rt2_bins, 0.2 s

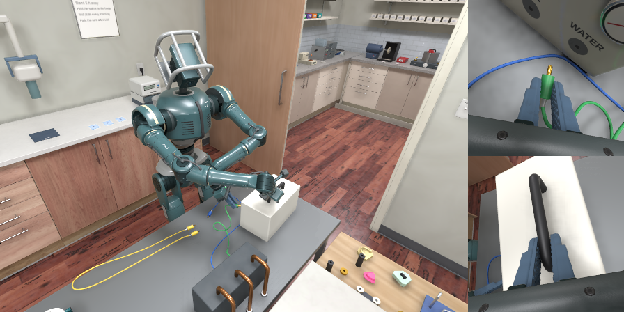R 562 33 186, -23 64 -74, 97 9 -23, 14. L 398 -27 58, 48 32 -82, 55 -83 -1, 14. Base. Camera 1022 -708 899, -58 62 -53, 72 69 2

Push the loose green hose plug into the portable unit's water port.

0 128 128 128 128 128 128 255 136 130 131 117 141 94 255 128 128 128
